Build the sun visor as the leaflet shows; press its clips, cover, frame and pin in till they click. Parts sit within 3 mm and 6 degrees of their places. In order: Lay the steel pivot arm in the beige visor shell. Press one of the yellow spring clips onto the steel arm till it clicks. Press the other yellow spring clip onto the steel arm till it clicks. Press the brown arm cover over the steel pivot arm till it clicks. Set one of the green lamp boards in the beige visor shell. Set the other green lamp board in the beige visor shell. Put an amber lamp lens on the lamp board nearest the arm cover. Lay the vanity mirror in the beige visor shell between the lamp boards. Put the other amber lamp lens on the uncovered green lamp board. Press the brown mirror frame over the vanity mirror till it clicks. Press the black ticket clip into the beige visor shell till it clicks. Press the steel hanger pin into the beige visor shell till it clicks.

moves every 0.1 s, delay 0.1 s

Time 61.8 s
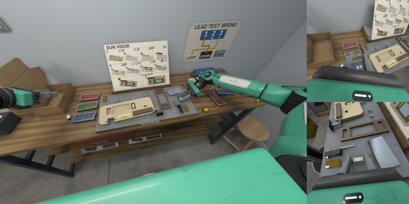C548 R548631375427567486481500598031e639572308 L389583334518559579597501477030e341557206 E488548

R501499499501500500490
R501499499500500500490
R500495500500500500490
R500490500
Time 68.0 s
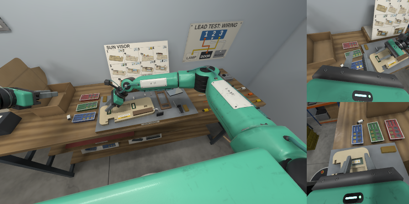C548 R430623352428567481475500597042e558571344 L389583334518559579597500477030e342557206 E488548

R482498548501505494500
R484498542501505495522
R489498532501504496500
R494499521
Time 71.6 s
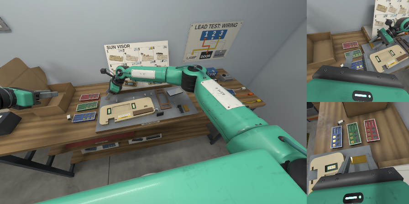C548 R430622370433574487480499598049e553569344 L389583334519559579597500477030e342557206 E488548

R553499482499496499500e549494503
R551499482499497499500e550498499
R551500482499497500500e547499497
R552500483499496500500e548500494
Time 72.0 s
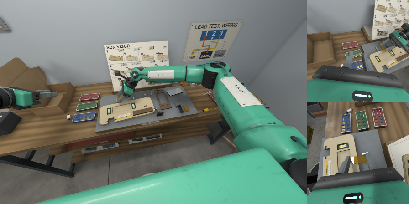C548 R451622362434574484476500597049e575566344 L389583334519559579597500477030e342557206 E488548

R550499483
R541500486500497499500
R530501490
R516503494
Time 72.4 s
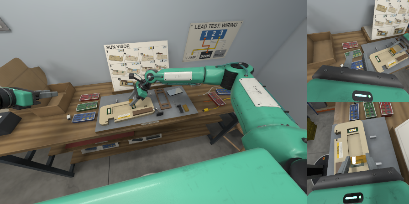C548 R468622357435574482472500596049e591565341 L389583334518559579597500477030e341557206 E488548

R506504497
R501504499
R501503500
hold
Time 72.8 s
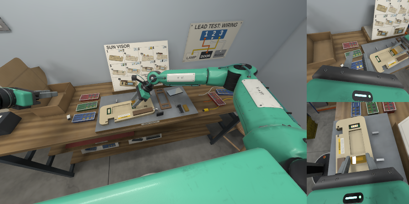C548 R470624356436574481472500596049e593566340 L389583334518559579597500477030e342557206 E488548

R501500499
R501500499
hold
hold
hold
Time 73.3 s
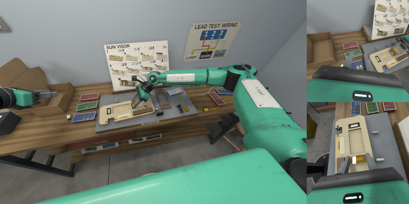C548 R470624356436574481472500596049e593567340 L389583334518559579597500477030e342557206 E488548

hold
R498499499
R496500498
R497501498500501501500
R500501499
R502502499
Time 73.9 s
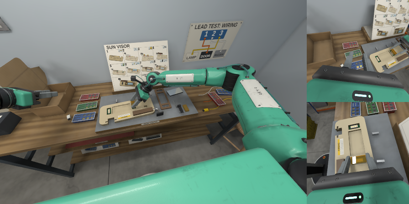C548 R468625356435574482473500596049e592567340 L389583334518559579597500477030e342557206 E488548

R502504499
R501506499
R501506499
R501503499
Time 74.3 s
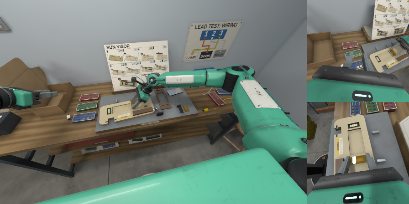C548 R468627356435574482473500596049e592569340 L389583334518559579597500477030e342557206 E488548

hold
hold
R501500499500500500511
hold
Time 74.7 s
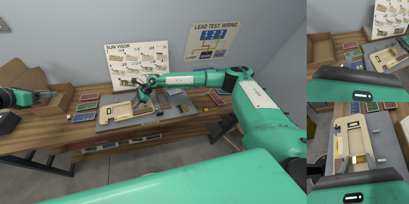C548 R468628356435574482473500596051e592569340 L389583334518559579597500477030e342557206 E488548

hold
hold
R501497499
R501494499
R504490501
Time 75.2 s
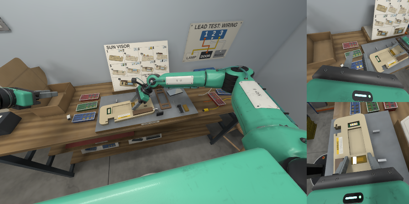C548 R468627356435574482473500596060e592568340 L389583334518559579597500477030e342557206 E488548

R511489505500499500500
R522491510499499501500
R535496516499499502500
R545499520499498503500e529507488
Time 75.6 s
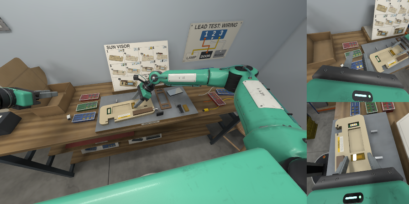C548 R475624359435573481472500596060e599569338 L389583334519559579597500477030e342557206 E488548

R548498522499498503500
R547499523499499503509
R546499522499498502500
R546499522499498502500
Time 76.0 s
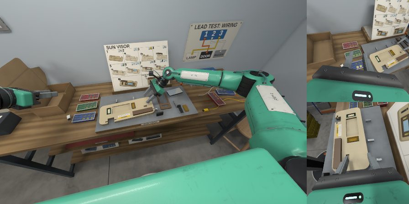C548 R494624369432570478470500595069e611572332 L389583334518559579597500477030e342557206 E488548

R547499523499499502500
R547499522499499503500
R547499522499498503500e512502492
R547499522499498502500e508500495
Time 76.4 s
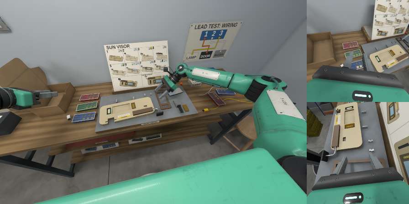C548 R514623379430567476467500595069e619573327 L389583334518559579597500477030e341558206 E488548

R547499523499498502500e506502495
R545499522499498502500e502503498
R545499521499499502500e501502499
R541498519499499502500e499501500
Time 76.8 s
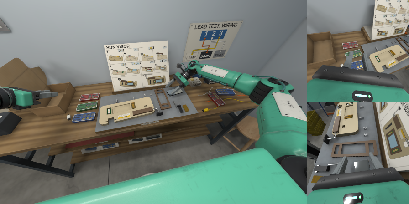C548 R534623389429564473465501594069e621574325 L389583334518559579597500477030e341558206 E488548

R532498515500499502500
R520500509500499501500
R508503503
R501504500
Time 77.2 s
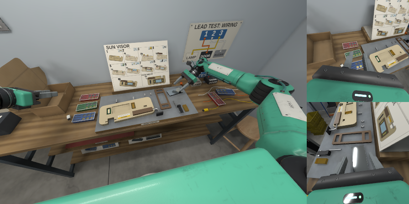C548 R546623395427563471463501593069e620575325 L389583334518559579597501477030e341557206 E488548

R500503499
R500502499
R500501499
hold
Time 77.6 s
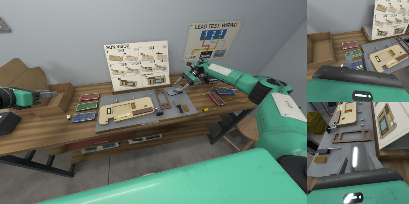C548 R546625395428563471463501593069e620575325 L389583334518559579597500477030e341557206 E488548

hold
hold
hold
R493503497501500500500
R486508495
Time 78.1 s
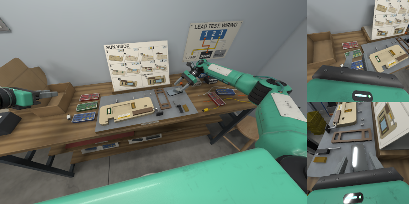C548 R545625395428563472464500593069e620575325 L389583334518559579597501477030e341557206 E488548

R487512495
R492513496501500500500
R497509498
R500504499
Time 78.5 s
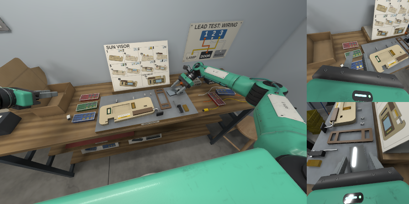C548 R541631393428563472463499593069e619578325 L389583334518559579597500477030e341557206 E488548

R501501499
hold
R500499499500500500460
R500499499500500500460
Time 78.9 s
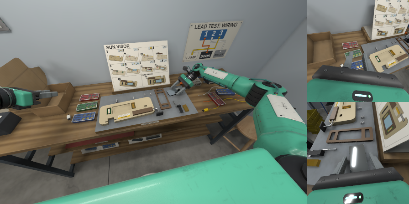C548 R541631393428563472463499593063e619578325 L389583334518559579597500477030e341557206 E488548

R500499499500500500460
R501499499500500500490
R501499499500500500490
R501495499500500500490
R500490499
R500487499
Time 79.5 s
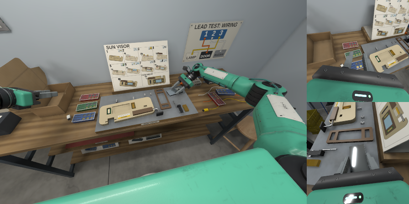C548 R541630393428563472463500593054e619577325 L389583334518559579597500477030e341557206 E488548

R498486498
R491484495
R482484491
R470489485500501500500e499495501
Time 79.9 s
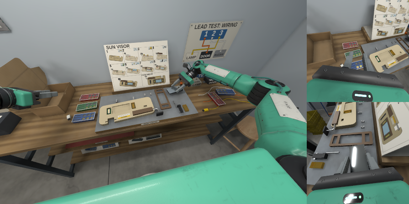C548 R538624392428563472463500593054e620575325 L389583334518559579597501477030e341557206 E488548

R459495479e496497503
R454499477500501501500e493501504
R452499477500502501500e490503506
R452499477e487502508
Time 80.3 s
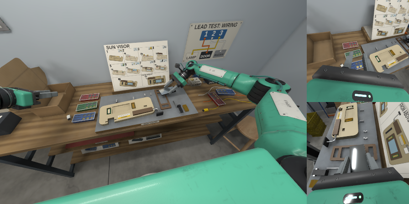C548 R520623384427563473465499594054e618575327 L389583334518559579597500477030e341557206 E488548

R454499477500502500500e486501509
R454498477e483502510
R454498477500501500500e481500511
R454499477500501500500e478500512
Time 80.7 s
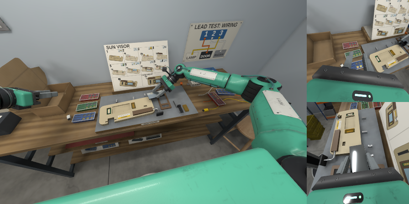C548 R499623374427563475467500594054e611575331 L389583334518559579597500477030e342558206 E488548

R453499477500502501500e475500513
R453499477
R454499478500502500500
R454499477
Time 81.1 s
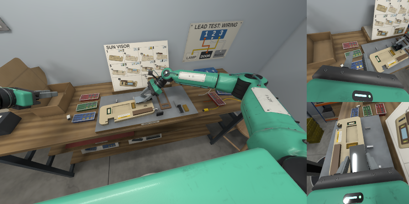C548 R479623365426563476469500595054e600574336 L389583334518559579597500477030e342557206 E488548

R454499477500501500500
R454498478500502501500
R456498478e466493510
R465499482500501500500e469494508
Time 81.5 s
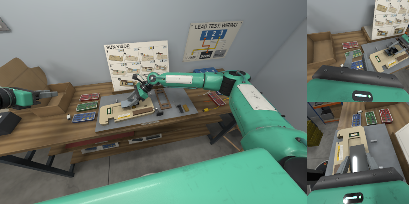C548 R459623355425562477471501596054e586572341 L389583334518559579597500477030e342557206 E488548

R476501487e477497505
R488502493
R497503497
R502503500
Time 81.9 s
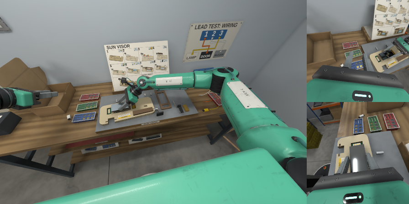C548 R449624351426563478472501596054e580572343 L389583334518559579597500477030e342557206 E488548

R502502500
hold
R501500499
hold
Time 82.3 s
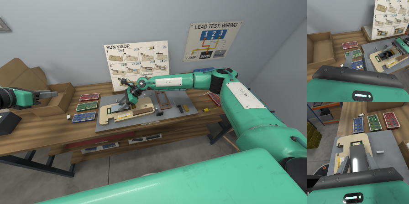C548 R449625351425563478472501596054e580572342 L389583334518559579597500477030e342557206 E488548

hold
hold
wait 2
R503499499501501501500
R504499499
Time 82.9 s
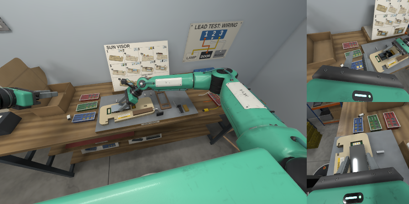C548 R450625351425563478472500596054e580572342 L389583334518559579597500477030e342557206 E488548

R504500499501500501500
R502501499
R501502499
R501503499
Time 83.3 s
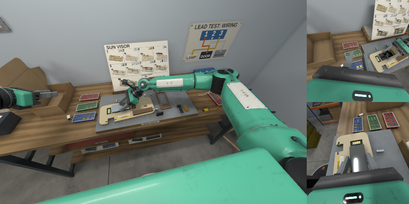C548 R450626351425562479472499596054e581573342 L389583334518559579597500477030e342557206 E488548

R501503498
R501503499
R501501499
hold
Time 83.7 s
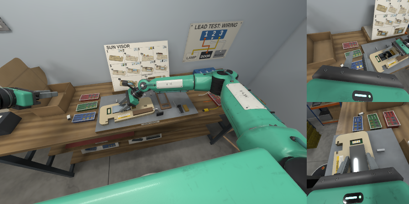C548 R450628351425562479472499596054e581574342 L389583334518559579597500477030e342557206 E488548

hold
R501499499500500500511
hold
hold
hold
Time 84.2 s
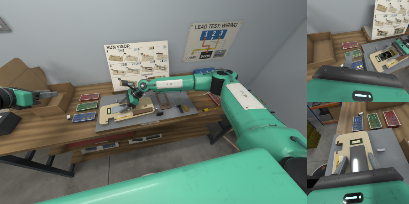C548 R450628351425562479472499596065e581574342 L389583334518559579597500477030e342557206 E488548

hold
R502495499
R502491499
R503487500
R507486500
R522489500500501500500
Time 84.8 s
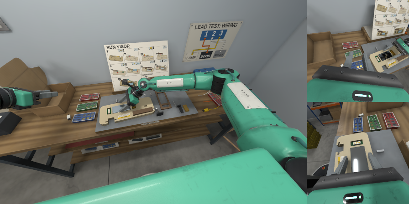C548 R451624351425562479472499596065e582572342 L389583334518559579597500477030e342557206 E488548

R538492500
R549496501500501499500
R553498501500501498500
R554500501e544496483
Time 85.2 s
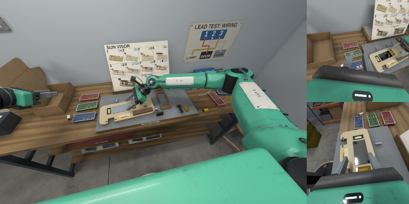C548 R467621352425563480474499597065e600570337 L389583334519559579597500477030e342557206 E488548

R554500501500501499500
R554500501500501499500
R554499501500501498500
R555500501500501498500
